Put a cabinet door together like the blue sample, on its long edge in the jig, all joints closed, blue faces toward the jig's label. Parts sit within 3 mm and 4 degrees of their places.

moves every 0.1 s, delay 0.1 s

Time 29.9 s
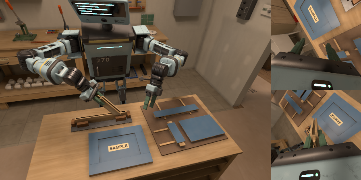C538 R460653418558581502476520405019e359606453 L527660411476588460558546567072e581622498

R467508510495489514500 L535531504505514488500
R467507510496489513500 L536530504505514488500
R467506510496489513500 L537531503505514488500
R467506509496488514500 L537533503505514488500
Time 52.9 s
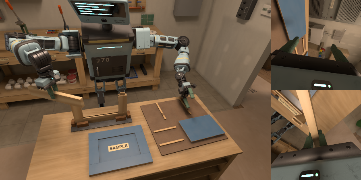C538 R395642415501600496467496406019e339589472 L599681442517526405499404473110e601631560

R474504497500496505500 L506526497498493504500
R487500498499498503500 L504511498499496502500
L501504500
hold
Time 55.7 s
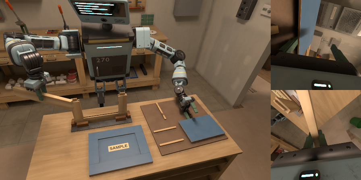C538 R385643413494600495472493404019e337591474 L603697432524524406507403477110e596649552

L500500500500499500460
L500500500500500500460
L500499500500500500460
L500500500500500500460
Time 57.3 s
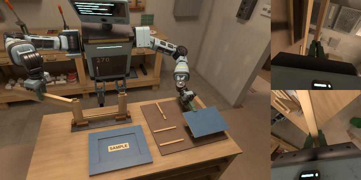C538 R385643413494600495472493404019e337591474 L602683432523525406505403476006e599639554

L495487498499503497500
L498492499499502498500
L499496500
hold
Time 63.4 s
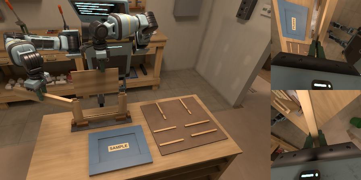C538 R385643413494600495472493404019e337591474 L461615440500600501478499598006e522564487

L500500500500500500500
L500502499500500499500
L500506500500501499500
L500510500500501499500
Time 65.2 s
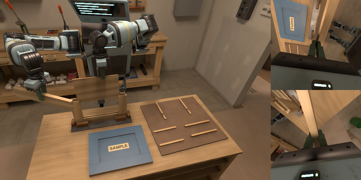C538 R385643413494600495472493404019e337591474 L461628440502600501479500598006e523569484

L500533500e501509494
L501537501
L500537501
L500538500
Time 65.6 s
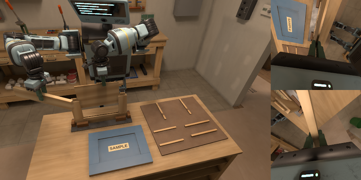C538 R385643413494600495472493404019e337591474 L461643440502600501479500598006e524574481

L500537500
L500531500
L500525500
L500518500
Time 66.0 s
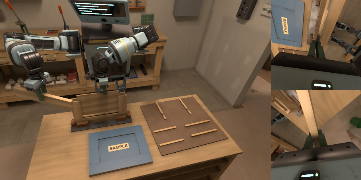C538 R385643413494600495472493404019e337591474 L461658440502600501479499598006e523580478

L500513500
L500508500e496501499
L500505500
hold
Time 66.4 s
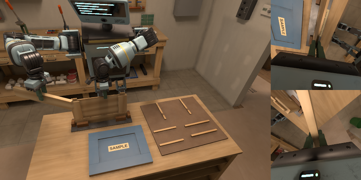C538 R385643413494600495472493404019e337591474 L461663440502600501479499598006e522582477

hold
hold
L500502500500500500534
hold
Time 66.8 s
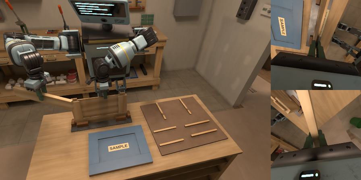C538 R385643413494600495472493404019e337591474 L461663440502600501479500598015e522582477

hold
hold
hold
hold
R502499501 L500498500
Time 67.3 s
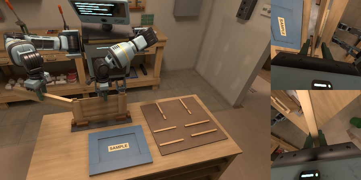C538 R385643413494600495472493404019e337591474 L461663440502600501479500598040e522582477

R509499503501498500500 L500492500
R518500507501496500500 L502483501
R531501512501493500500 L506475502
R542501516501491499500e516491489 L514472504500500502500
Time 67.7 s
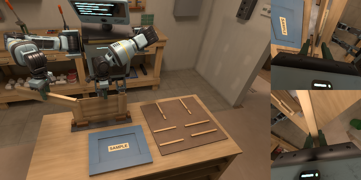C538 R393643416495600496478494403019e340590471 L462657440502600501479500598040e524579479

R548500519501490499500e520489487 L528478507500500503500
R549500519501490499500e523489486 L541486509499500504500
R550501519502489499500 L548492511499500505500
R549501519502489499500 L550495512499500506500
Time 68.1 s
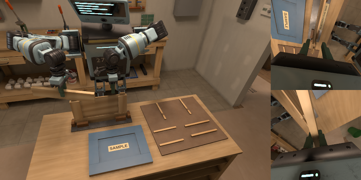C538 R414644424497600497493497400019e350585465 L478650444495600499479500598040e542574485

R549501519501490499500 L551495512499499506500
R549501519501490499500e533491486 L550495512500500505500e549502528
R549501519501489499500e535491487 L549495511500500505500
R547502518501489499500e536493488 L544496510499500504500
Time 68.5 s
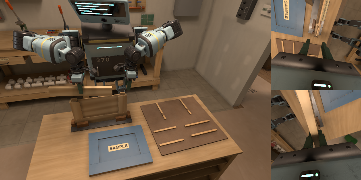C538 R433644431498600498507498400019e360583460 L497648448488599498479499598040e560574494

R543504516502491499500 L533497508499500503500
R535505513501493499500 L520498505
R521507508501495499500 L508499502
R510507504
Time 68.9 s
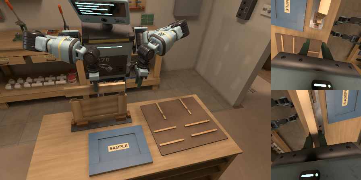C538 R451647438499600500521500402019e377582454 L510647451484599497479499598040e574577504

hold
hold
R500499500
hold
hold
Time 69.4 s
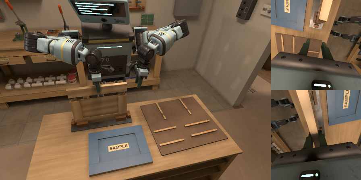C538 R452648438500600500521500402019e377582453 L510647451484599497479499598040e574577504

R500501500
R500503500
R499506500
R499508499
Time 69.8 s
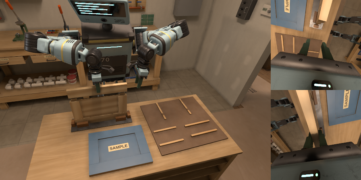C538 R452649438500600500521500402019e377583453 L510647451484599497479499598040e574577504

R500510499499500500500
R500511500
R500511501
R500510500
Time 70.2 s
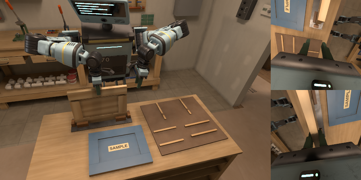C538 R452654438500600499521499402019e377585452 L510647451484599497479499598040e574577504

R500507500
R500504500
hold
hold
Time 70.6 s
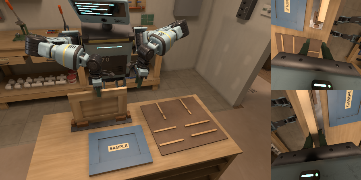C538 R452656438500600499521499402019e378586452 L510647451484599497479499598040e574577504

hold
R500501499500500500527
hold
hold
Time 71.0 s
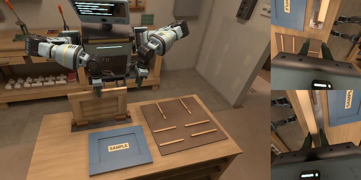C538 R452657438500600499521499402040e378586452 L510647451484599497479499598040e574577504

hold
R500498501
R500493501
R500485500
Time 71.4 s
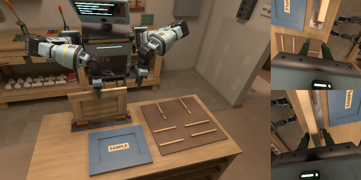C538 R452656438500600499521499402046e377586452 L510647451484599497479499598040e574577504

R500474500e500486506
R500466500e500482508
R500462500
R500465500
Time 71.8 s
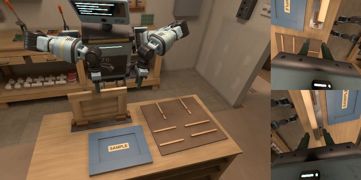C538 R452642438500600499521499402046e377579455 L510647451484599497479499598040e574577504

R499475500
R500485501
R500493500
R500498500
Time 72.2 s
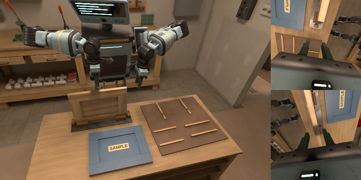C538 R452634438500600499521499402046e377577456 L510647451484599497479499598040e574577504

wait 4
R500501500
hold
R500501499
hold
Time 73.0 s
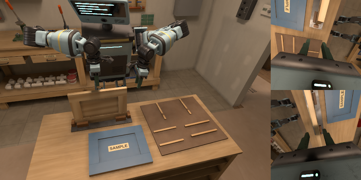C538 R452634438500600499521499402046e377577456 L510647451484599497479499598040e574577504

hold
hold
hold
hold
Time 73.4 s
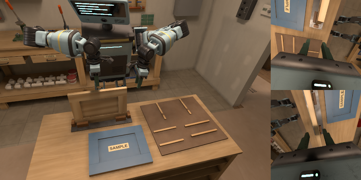C538 R452635438500600499521499402046e377577456 L510647451484599497479499598040e574577504

hold
hold
hold
hold
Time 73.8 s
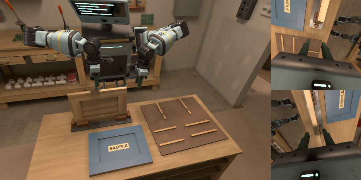C538 R452635438500600499521499402046e377577456 L510647451484599497479499598040e574577504

done
